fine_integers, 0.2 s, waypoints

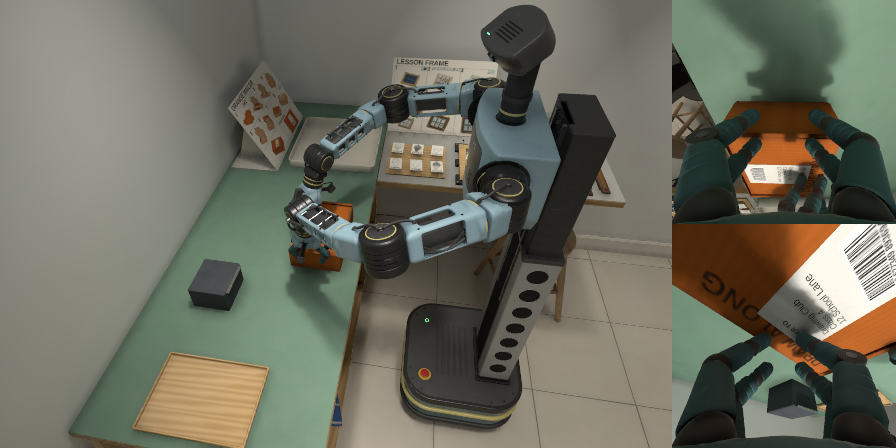R 584 16 92, 24 24 -94, -71 70 -1, 24, tips 18 -21 131, 19 20 131, -19 20 131, -19 -20 131. L 528 133 81, 0 -25 -97, 100 -1 0, 50, tips 19 33 131, 19 -33 131, -19 -34 131, -19 32 131. Base. Camera 271 984 1027, 15 -71 -68, -98 -18 -3
58366,1564,9241,-10921,25929,1838,2434,1829,-2082,13133,1857,1971,13123,-1857,2024,13095,-1857,-2048,13120,52768,13292,8093,20945,20718,-2676,4987,1863,3300,13122,1857,-3307,13091,-1857,-3362,13092,-1857,3243,13110,0,0,0

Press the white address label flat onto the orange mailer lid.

58276,1517,8669,-10920,25939,1930,2834,1915,-2388,13228,1857,1988,13102,-1857,2033,13090,-1857,-2060,13120,52817,13340,7318,21000,20779,-2614,4993,1864,3299,13084,1857,-3310,13085,-1857,-3159,13190,-1857,3458,13207,7,7,-1
